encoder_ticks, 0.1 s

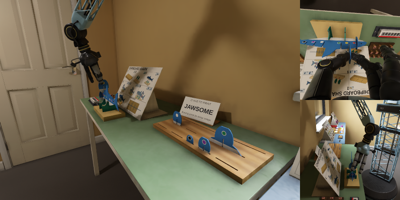R joints 28 79 48 106 67 -57 -133, 729 47 194, 28 -22 -93, 75 66 7, 0, tips 0 -10 175, 30 95 176, 0 10 178, -30 95 176. Torso joints 817. Camera -100 -380 298, 96 15 -25, 15 -99 -2
2366,2944,2599,3253,2815,1395,535,0,0,-10,175,30,95,176,0,10,178,-30,95,176,817

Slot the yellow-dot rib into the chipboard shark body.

2367,2967,2596,3242,2795,1391,539,0,0,9,165,30,96,176,0,-21,160,-30,94,177,818
